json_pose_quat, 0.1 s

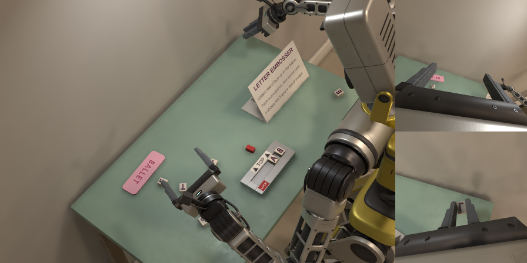R 655 -296 96, 65 38 -66, 51 -86 1, 21. L 380 380 300, 93 -35 -11, -28 -87 41, 110. Base. Camera -185 870 1445, 42 -42 -80, -79 -61 -9
{"right": {"position": [0.655, -0.296, 0.096], "rotation": [0.107, -0.878, -0.241, -0.400], "gripper": 0.021}, "left": {"position": [0.380, 0.380, 0.300], "rotation": [0.256, 0.744, 0.024, 0.616], "gripper": 0.110}, "base": [0.000, 0.000, 0.000]}

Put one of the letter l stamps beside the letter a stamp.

{"right": {"position": [0.628, -0.266, 0.144], "rotation": [0.152, -0.848, -0.330, -0.387], "gripper": 0.016}}
